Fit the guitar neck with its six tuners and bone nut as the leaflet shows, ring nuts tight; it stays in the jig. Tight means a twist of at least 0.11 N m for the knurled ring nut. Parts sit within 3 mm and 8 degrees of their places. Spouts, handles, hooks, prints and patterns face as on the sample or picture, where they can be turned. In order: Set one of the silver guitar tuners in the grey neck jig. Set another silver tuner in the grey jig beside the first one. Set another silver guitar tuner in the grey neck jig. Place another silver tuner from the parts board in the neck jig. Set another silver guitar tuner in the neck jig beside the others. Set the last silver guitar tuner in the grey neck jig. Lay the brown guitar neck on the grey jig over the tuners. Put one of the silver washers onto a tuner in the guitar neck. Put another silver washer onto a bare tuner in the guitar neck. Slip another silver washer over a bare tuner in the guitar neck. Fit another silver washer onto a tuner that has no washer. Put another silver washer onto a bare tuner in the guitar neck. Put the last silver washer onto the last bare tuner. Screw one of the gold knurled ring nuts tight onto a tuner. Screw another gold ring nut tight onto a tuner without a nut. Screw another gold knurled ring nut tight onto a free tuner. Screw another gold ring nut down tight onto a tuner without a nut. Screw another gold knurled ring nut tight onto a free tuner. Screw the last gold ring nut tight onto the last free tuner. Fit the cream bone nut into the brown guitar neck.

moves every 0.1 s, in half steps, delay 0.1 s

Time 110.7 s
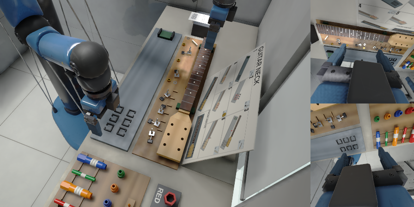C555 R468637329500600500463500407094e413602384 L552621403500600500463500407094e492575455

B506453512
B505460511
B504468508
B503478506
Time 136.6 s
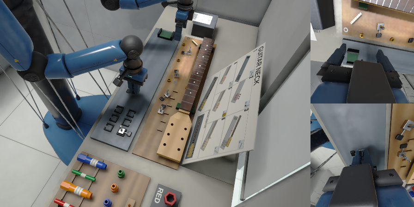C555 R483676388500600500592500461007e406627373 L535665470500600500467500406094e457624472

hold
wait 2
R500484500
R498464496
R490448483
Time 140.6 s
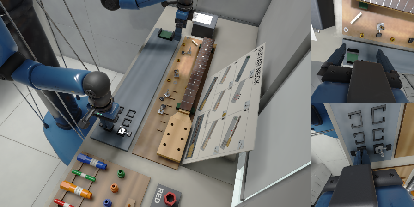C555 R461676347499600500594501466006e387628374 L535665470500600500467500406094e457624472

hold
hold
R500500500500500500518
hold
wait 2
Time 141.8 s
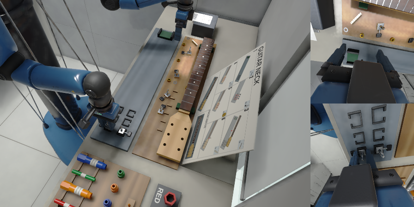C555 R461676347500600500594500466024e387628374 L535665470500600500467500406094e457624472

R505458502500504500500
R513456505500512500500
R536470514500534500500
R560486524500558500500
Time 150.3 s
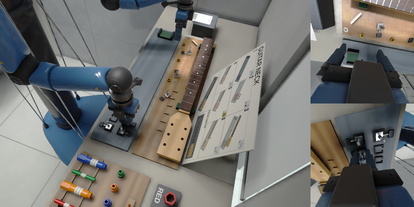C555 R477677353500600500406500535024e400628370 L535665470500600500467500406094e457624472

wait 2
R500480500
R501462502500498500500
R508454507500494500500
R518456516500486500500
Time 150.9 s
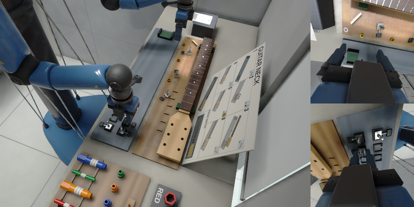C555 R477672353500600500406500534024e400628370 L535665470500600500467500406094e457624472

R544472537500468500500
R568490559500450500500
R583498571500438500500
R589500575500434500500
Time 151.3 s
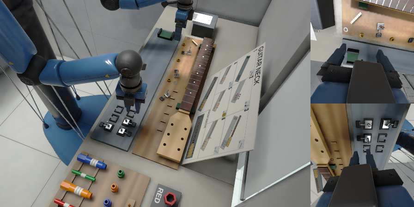C555 R486666361500600500401500511024e409627369 L535665470500600500467500406094e457624472

R590500577500434500500
R587498576500434500500
R580498570502438499500
R569500560502448499500
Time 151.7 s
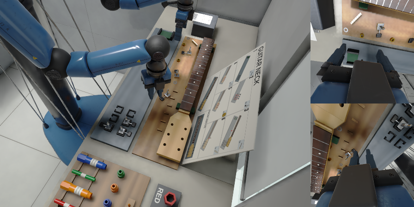C555 R506666378500600499408499461024e428622373 L535665470500600500467500406094e457624472

R548504539502466499500
R525506519502482499500
R508504507
R501500502499498498500
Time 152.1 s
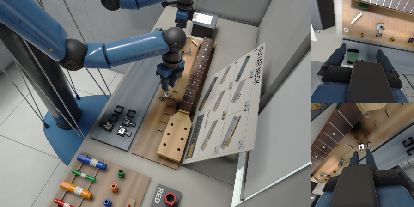C555 R517667387499600500423500436024e439617377 L535665470500600500467500406094e457624472

hold
hold
hold
hold
hold
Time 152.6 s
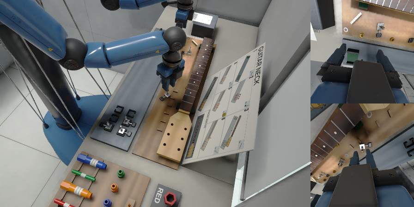C555 R517667388500600500423500436024e439617377 L535665470500600500467500406094e457624472

hold
hold
R499498498
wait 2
R500500500
hold
R500502500
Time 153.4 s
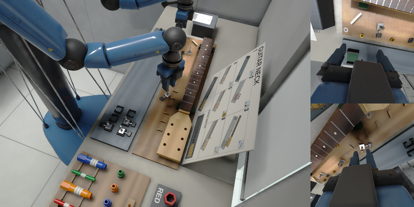C555 R517667387500600500423500436024e439617377 L535665470500600500467500406094e457624472

R500512500
R500524500
R500538500
R500546500
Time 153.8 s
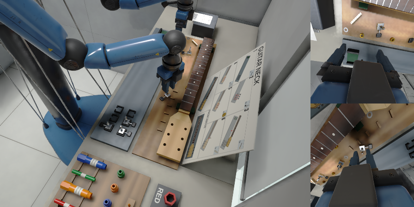C555 R518671387500600500423500436024e438617377 L535665470500600500467500406094e457624472

R500536500
R500520500
R500508500
hold
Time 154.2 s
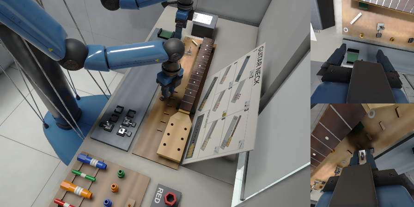C555 R518678387500600500423500436024e438617377 L535665470500600500467500406094e457624472

R498500501
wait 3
R500498500500500500476
hold
hold
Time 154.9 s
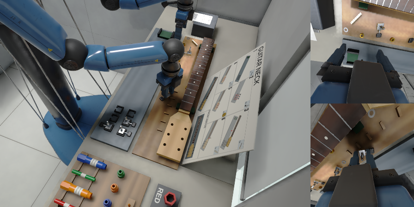C555 R517678387500600500423500436024e438617377 L535665470500600500467500406094e457624472

hold
hold
hold
hold
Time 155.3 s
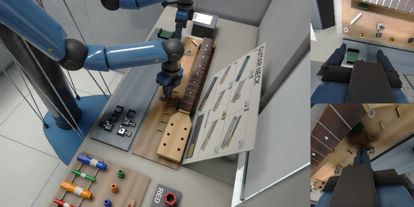C555 R517678387500600500423500436006e438617377 L535665470500600500467500406094e457624472

hold
R500482500
R497462499
R485444492500508500500
R469436482500518500500
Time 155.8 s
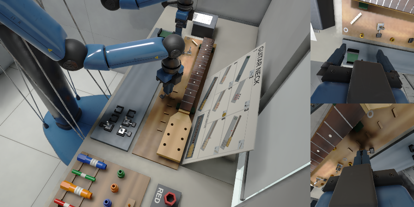C555 R517672387500600500423500436006e438617377 L535665470500600500467500406094e457624472

R442448468501532502500
R419468455501546502500
R405486445500554500500
R397496443500558500500
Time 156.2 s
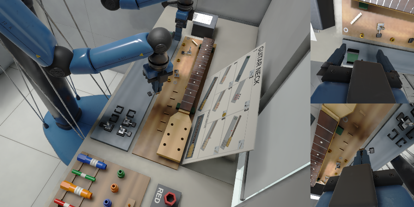C555 R503663379501600501408501460006e428622374 L535665470500600500467500406094e457624472

R395500442499560503500
R396502441499560503500
R397504443501560502500
R403506444500558500500
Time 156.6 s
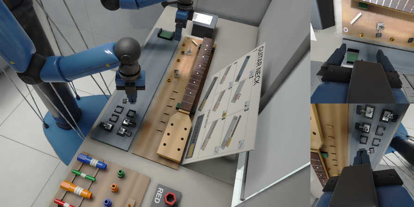C555 R480662366501600501400501504006e407627370 L535665470500600500467500406094e457624472

R421518456498546501500
R445532469499532503500
R473538484499516503500
R493536494
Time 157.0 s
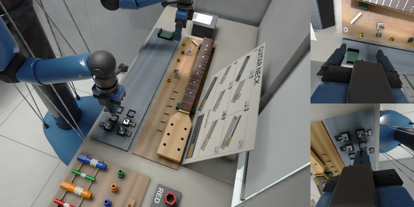C555 R465667358500600501406500534006e390628372 L535665470500600500467500406094e457624472

R500522500
hold
hold
R498500501
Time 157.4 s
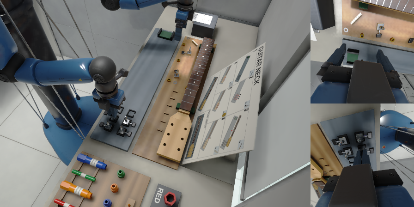C555 R465671357500600500406500535006e388628372 L535665470500600500467500406094e457624472

hold
R500500500
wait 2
R500504500505500502500
R501510502511500504500
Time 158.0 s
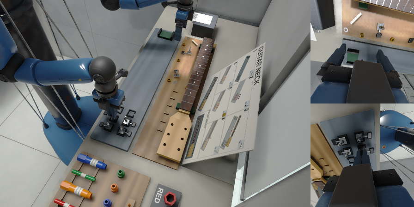C555 R465671357500600500406500535006e388628372 L535665470500600500467500406094e457624472

R500510500511500504500
R500510500508500503500
R500508500
R500506500
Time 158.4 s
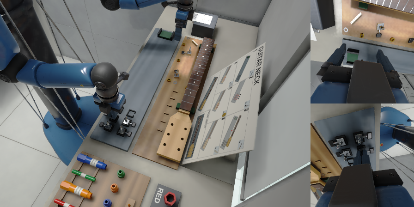C555 R465674358497600508406495534006e390628372 L535665470500600500467500406094e457624472

R501502497
R502500495
hold
R501502497497502499500
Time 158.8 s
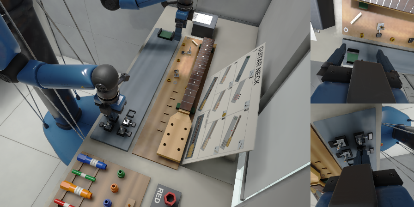C555 R465674357497600508406494534006e391628372 L535665470500600500467500406094e457624472

R500504500492502497500
R498506501488500494500
R498506501491500495500
R498506501494500496500
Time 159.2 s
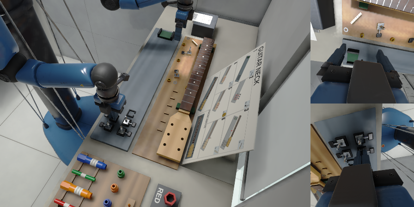C555 R465675357499600502406499535006e388628372 L535665470500600500467500406094e457624472

R498504501
R498504501498500501500
R500502500
hold
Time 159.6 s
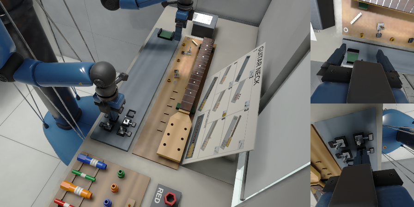C555 R465676358500600500406500535006e387628372 L535665470500600500467500406094e457624472

hold
R500500500500500500518
hold
hold
hold
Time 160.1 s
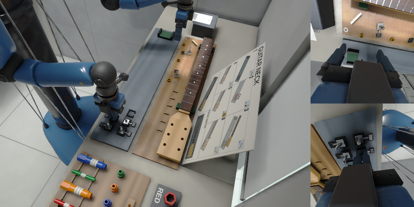C555 R465676358500600500406500535016e387628372 L535665470500600500467500406094e457624472

hold
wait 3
R500484500
R501466502
R507456506500494500500
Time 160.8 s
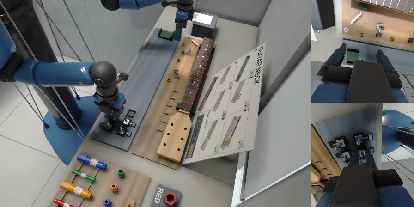C555 R465675358500600500406500535024e387628372 L535665470500600500467500406094e457624472

R515456513500486500500
R535470532500470500500
R559488554500452500500
R574496567500438500500
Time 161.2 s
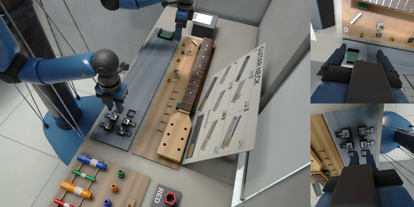C555 R469667361500600500403500523024e392628371 L535665470500600500467500406094e457624472

R581498572502430499500
R584500575502428499500
R584500575500430500500
R583500576500430500500
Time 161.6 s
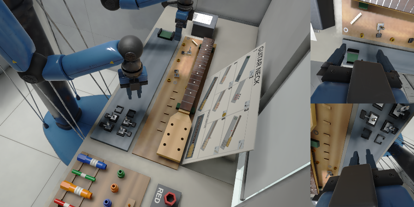C555 R487666377500600500404500472024e409627372 L535665470500600500467500406094e457624472

R583498576502428499500
R584498575502428499500
R584500573502430499500
R582500574502430499500
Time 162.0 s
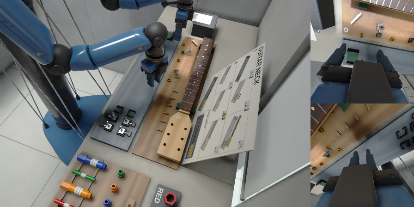C555 R505666394500600500433500426024e428622378 L535665470500600500467500406094e457624472

R582498574502430499500
R574498567500438500500
R562500555499448498500
R541504536501464497500
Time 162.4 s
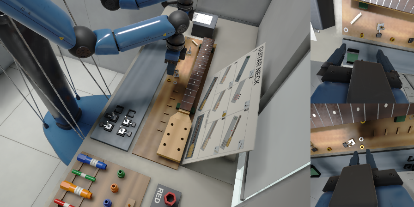C555 R523666410499600500478500402024e447610387 L535665470500600500467500406094e457624472

R521506517502482499500
hold
R500500500
hold
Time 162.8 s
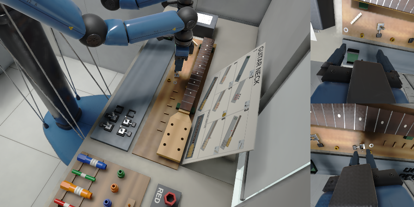C555 R529667415499600500496500400024e453605390 L535665470500600500467500406094e457624472

hold
hold
hold
hold
